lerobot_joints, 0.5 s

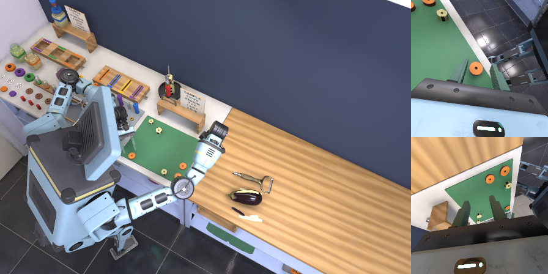R joints 114 21 -61 48 91 -116 -74, 611 -204 180, -26 26 -93, -94 -30 18, 44. L joints 114 53 -104 127 -61 41 -55, 338 68 66, -24 -73 -64, -95 31 1, 51. Torso joints 411. Base. Camera 100 -737 1612, 35 34 -87, 77 -64 5
{"right_j1.pos": 113.7, "right_j2.pos": 21.0, "right_j3.pos": -60.8, "right_j4.pos": 48.1, "right_j5.pos": 90.8, "right_j6.pos": -115.5, "right_j7.pos": -74.5, "right_grip.pos": 40, "left_j1.pos": 114.1, "left_j2.pos": 53.4, "left_j3.pos": -104.1, "left_j4.pos": 127.5, "left_j5.pos": -60.8, "left_j6.pos": 40.8, "left_j7.pos": -54.6, "left_grip.pos": 46, "t1.pos": 411.1, "forward.pos": 0.0, "left.pos": 0.0, "turn_left.pos": 0.0}

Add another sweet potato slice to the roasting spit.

{"right_j1.pos": 113.7, "right_j2.pos": 21.0, "right_j3.pos": -60.8, "right_j4.pos": 48.1, "right_j5.pos": 90.8, "right_j6.pos": -115.5, "right_j7.pos": -74.5, "right_grip.pos": 40, "left_j1.pos": 110.8, "left_j2.pos": 50.6, "left_j3.pos": -105.8, "left_j4.pos": 125.8, "left_j5.pos": -64.5, "left_j6.pos": 37.6, "left_j7.pos": -54.4, "left_grip.pos": 46, "t1.pos": 411.0, "forward.pos": 0.0, "left.pos": 0.0, "turn_left.pos": 0.0}
